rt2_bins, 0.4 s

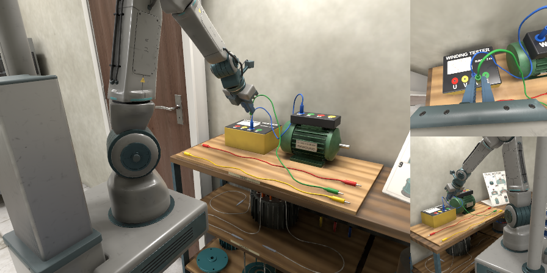R 561 -40 184, 65 -5 -76, -17 -98 -8, 10. Camera -292 -500 406, 74 59 -31, 61 -79 -6

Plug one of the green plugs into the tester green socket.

0 140 117 115 117 118 140 255
